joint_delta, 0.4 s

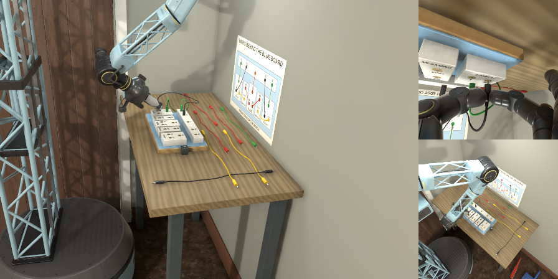R joints 15 100 -1 127 -33 -89 -121, 411 46 69, 67 37 -64, -50 87 -2, 3, tips 0 -15 159, 30 94 177, 0 11 161, -30 98 175. Torso joints 899. Camera 265 -1342 616, 24 86 -44, 97 -23 8

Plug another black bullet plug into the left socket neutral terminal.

R500502500497501502501497t500503498m500494497r500499500
